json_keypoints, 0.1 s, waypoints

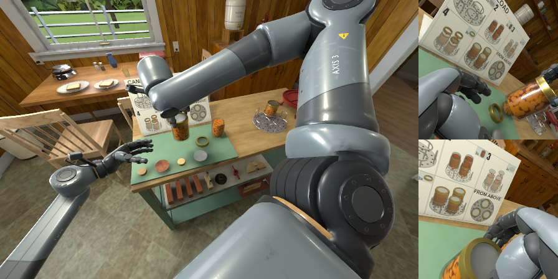R 533 -215 234, 0 2 -100, 63 -78 -1, 64, tips 17 6 123, 27 86 125, 6 86 125, -14 43 56. L 524 -58 152, -46 -88 -11, -87 43 23, 91, tips 17 8 123, 28 -100 124, 6 -100 125, -17 -101 121. Base. Head -37 46. Camera 115 -48 564, 55 -42 -72, -60 -80 0
{"right": {"points": [532.9, -217.6, 353.7, 506.7, -182.9, 234.3, 559.6, -247.9, 233.2], "thumb": [16.8, 5.7, 123.5], "index": [27.1, 86.1, 124.6], "middle": [5.6, 86.0, 124.6], "ring": [-13.6, 43.0, 56.2]}, "left": {"points": [579.5, 47.2, 164.7, 475.5, -34.6, 164.5, 572.8, -82.3, 138.7], "thumb": [16.5, 7.5, 123.4], "index": [28.5, -100.3, 124.4], "middle": [5.6, -100.5, 124.7], "ring": [-17.4, -100.5, 121.3]}, "base": [0.0, 0.0, 0.000], "head": [-0.645, 0.804]}

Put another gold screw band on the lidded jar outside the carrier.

{"right": {"points": [527.5, -208.1, 356.2, 495.3, -192.0, 236.7, 558.8, -218.0, 235.8], "thumb": [18.8, 33.8, 120.5], "index": [26.1, 72.1, 123.5], "middle": [5.6, 71.1, 122.2], "ring": [-13.4, 42.6, 56.6]}, "left": {"points": [588.4, 36.4, 178.0, 484.9, -45.9, 175.7, 582.9, -93.4, 152.9], "thumb": [16.7, 7.5, 123.4], "index": [28.4, -100.2, 124.4], "middle": [5.6, -100.7, 124.7], "ring": [-17.2, -100.7, 121.2]}, "head": [-0.639, 0.803]}
